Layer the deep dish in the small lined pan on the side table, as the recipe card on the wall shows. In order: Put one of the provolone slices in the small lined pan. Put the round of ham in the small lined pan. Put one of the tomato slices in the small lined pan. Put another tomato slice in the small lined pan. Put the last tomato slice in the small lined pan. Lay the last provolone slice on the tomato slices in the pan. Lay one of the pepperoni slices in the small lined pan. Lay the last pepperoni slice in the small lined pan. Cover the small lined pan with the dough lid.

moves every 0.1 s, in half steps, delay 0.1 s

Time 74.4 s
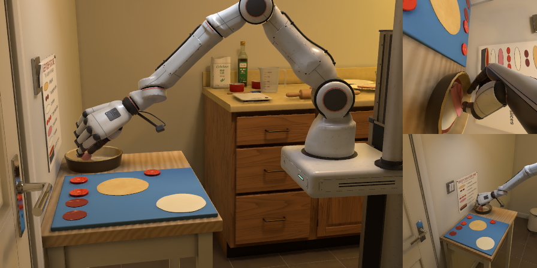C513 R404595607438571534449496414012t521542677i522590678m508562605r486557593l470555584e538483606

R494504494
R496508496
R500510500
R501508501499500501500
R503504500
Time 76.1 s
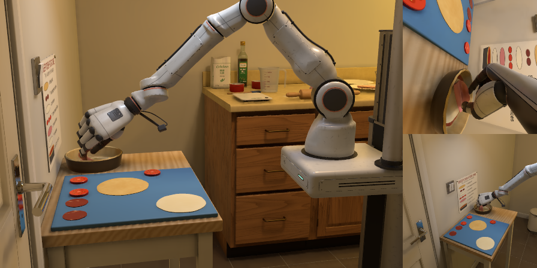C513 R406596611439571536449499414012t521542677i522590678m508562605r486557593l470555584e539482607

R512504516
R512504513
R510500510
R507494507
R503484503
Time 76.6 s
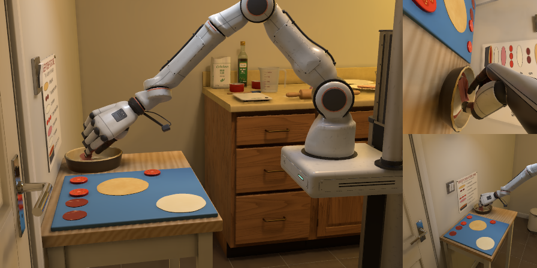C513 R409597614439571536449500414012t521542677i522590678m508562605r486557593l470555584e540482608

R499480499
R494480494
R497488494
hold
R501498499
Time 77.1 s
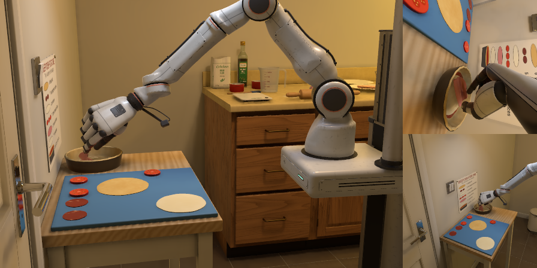C513 R408594613439571536449500414012t521542677i522590678m508562605r486557593l470555584e541481608

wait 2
R500494497
R496492493
R490494487
R488502484
R489512488
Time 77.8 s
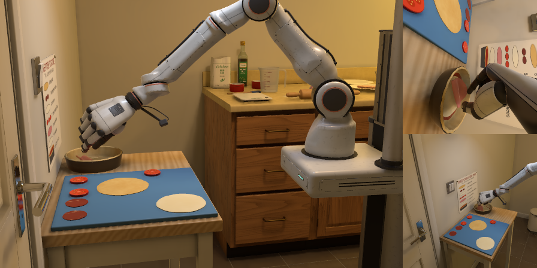C513 R406593611439571536449500414012t521542677i522590678m508562605r486557593l470555584e540482607

R493518496
R497520500
R500518500
R501512501
R501504501
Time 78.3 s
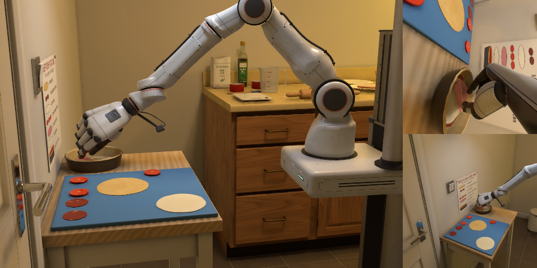C513 R404598610439571536449500414012t521542677i522590678m508562605r486557593l470555584e537484607

hold
hold
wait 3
R503490500
R503480503
R504474504
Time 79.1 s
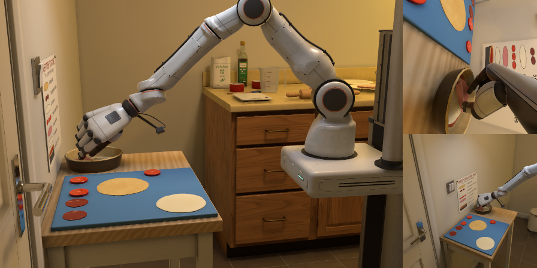C513 R404597610439571536449500414012t521542677i522590678m508562605r486557593l470555584e538484607

R504474504
R503476503
R501478501
R501484501
R503494500
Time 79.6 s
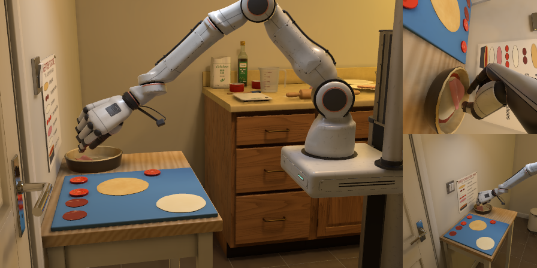C513 R404591611439571536449500414012t521542677i522590678m508562605r486557593l470555584e540481607

hold
Ri500501500
R501500499503500500500m499500500
R501510499507500496500
R500522497511500495500i500501500
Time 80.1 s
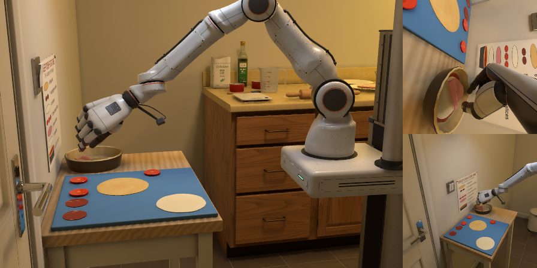C513 R405592611440571537449502414012t521542677i522590678m508562605r486557593l470555584e540482606

R501530499509500495500i501501500m499500500
R504528499
R506518500m499500500
R507512502i501501501m499500500
R508504506i500501501
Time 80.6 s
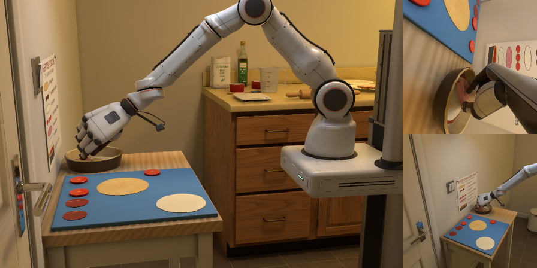C513 R405599611442571540449507414013t521542677i524591678m507562606r486557593l470555584e537484606

R510502510
R512498513i498500500
R515498513m501500500
R515496513
R514496512
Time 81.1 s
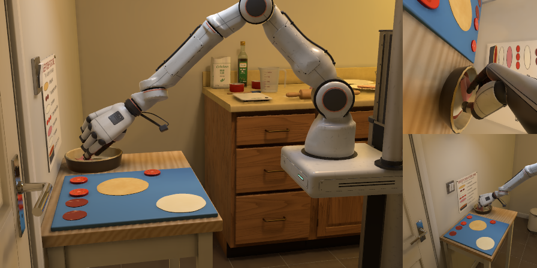C513 R408599614442571540450507414013t521542677i523591679m507562605r486557593l470555584e539483607

R508490509i499499500m501500500
R506482506
R503474500i499499500
R500470497
R495472489
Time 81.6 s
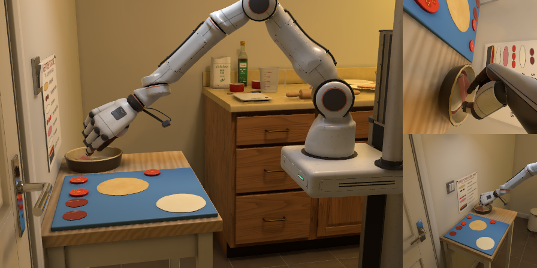C513 R409594615442571540450507414013t521542677i522591679m509562605r486557593l470555584e541480607

R490476481
R485488470
R482498467
R486506471
R492508483
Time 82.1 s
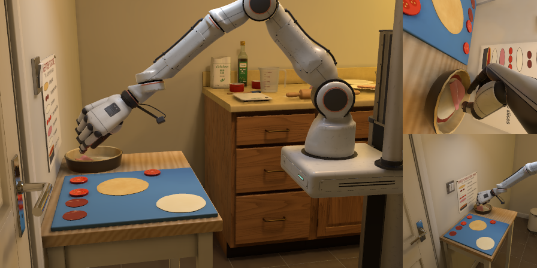C513 R405592608442571540449507414013t521542677i522591679m509562605r486557593l470555584e540481604

R497508494
hold
hold
R503496500
hold
Rm499500500
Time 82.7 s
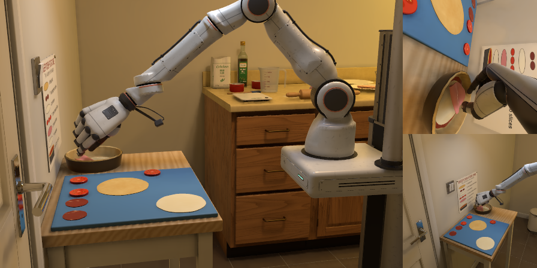C513 R405594607442571540449507414013t521542677i522591679m509562605r486557593l470555584e539482604

R504504507t500495500i500505499
R509512521497500503500
R512522527i500505500
R511524523
R508524511i500501500
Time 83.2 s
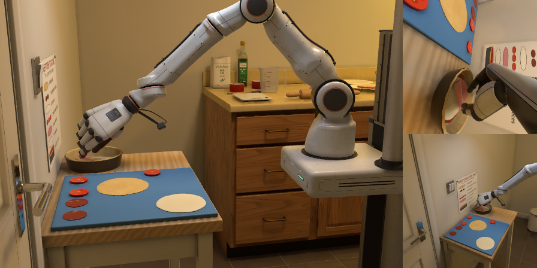C513 R406598611441571539449505414020t521537677i523596678m508562605r486557593l470555584e538483606

R506518506m499500500
R504510504
R506504506
R510500507i499501500
R513500510m501500500
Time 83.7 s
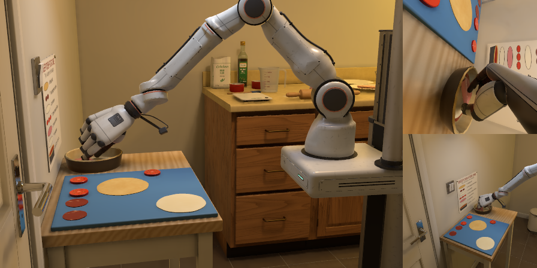C513 R407601613441571539449505414021t521537677i523596678m507562606r486557593l470555584e538484607

R514500514i498500500
R517500517i497499500
R518498516m501500500
R517498514
R511498512i500499500
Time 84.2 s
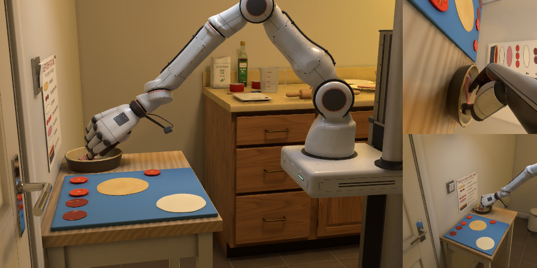C513 R411601617441571539449505414021t521537677i521597678m509562605r486557593l470555584e540482609

R506498506
hold
hold
R501488499499500501500t500503500i500496500
R501478499t500502500i501497500
R499468496499500501500t500507499i501492499m500500498r500500498l501500499
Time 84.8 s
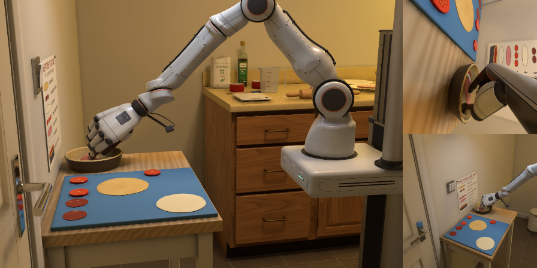C513 R412599617440570539449504414018t521539677i521594678m509562605r486557593l470555584e541481609

R495468491t500503500i500496500m499500500r500500501l501500500
R486470480t500504499i500494499m500500499r500500499
R482478470t500499500i500501500m500500501r500500501l500500501
R481490466i500501500
R481498463t500499501
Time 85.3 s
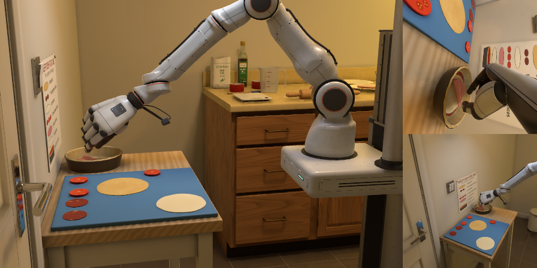C513 R408593611441571538449504414012t521542676i522590678m509562605r486557593l470555585e541480606

R484504471
R492506480499500501500
R497504491
hold
hold
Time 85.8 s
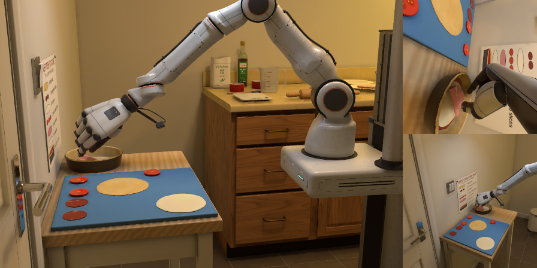C513 R405594607440571538449504414013t521542677i522591678m509562605r486557594l470555585e539482604

R501498501
hold
hold
R501498501
hold
R501498501
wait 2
R494496506492500494500t500495500i499505500
R489494508485500490500t500489500i499511500
